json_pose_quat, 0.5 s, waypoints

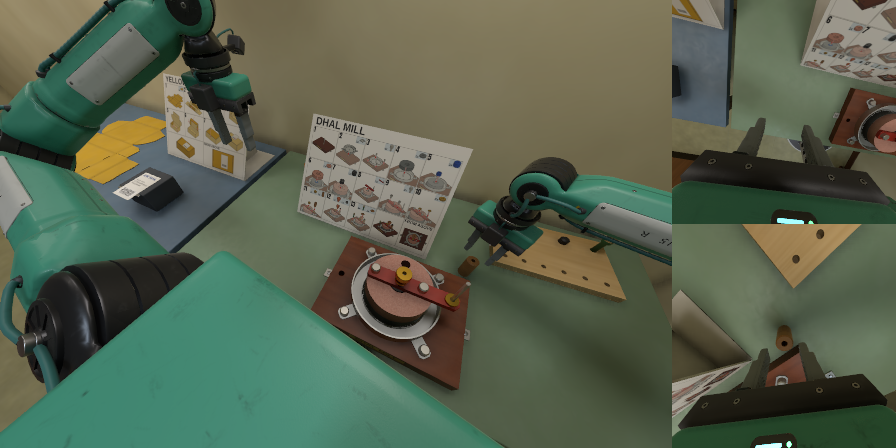R 551 -78 96, -1 0 -100, -34 -94 0, 43. L 367 460 300, 0 0 -100, 17 -99 0, 53. Base. Camera 118 45 547, 54 36 -76, 56 -83 0
{"right": {"position": [0.551, -0.078, 0.096], "rotation": [0.000, 0.985, -0.171, -0.003], "gripper": 0.043}, "left": {"position": [0.367, 0.460, 0.300], "rotation": [0.002, 0.996, 0.086, 0.001], "gripper": 0.053}, "base": [0.000, 0.000, 0.000]}

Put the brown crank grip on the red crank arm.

{"right": {"position": [0.551, -0.079, 0.047], "rotation": [0.000, 0.985, -0.172, -0.003]}}
